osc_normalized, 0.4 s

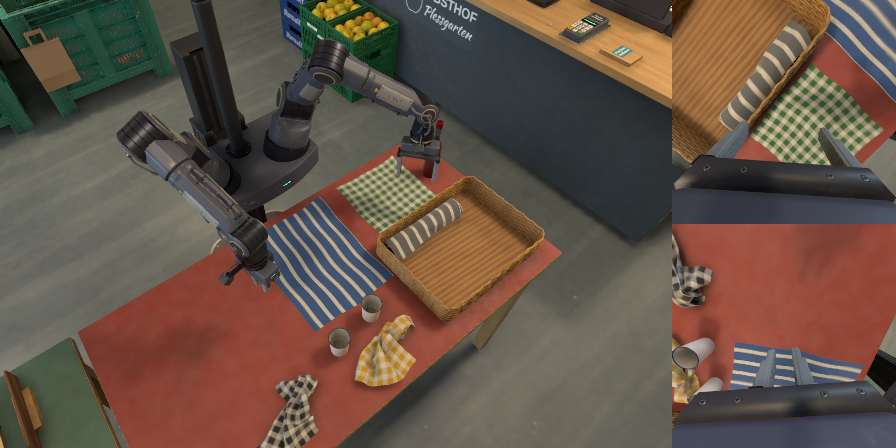R 508 -236 171, -1 0 -100, -97 -25 1, 22. L 481 360 171, 17 -14 -98, -82 -57 -6, 100. Base. Camera 1085 -428 1216, -47 36 -80, 62 78 -1

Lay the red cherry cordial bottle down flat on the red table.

[0.000, 0.000, 0.000, 0.000, 0.000, 0.000, 0.60, -0.340, 0.002, -0.002, -0.202, -0.175, 0.329, -0.83, 0.000, 0.000, 0.000]
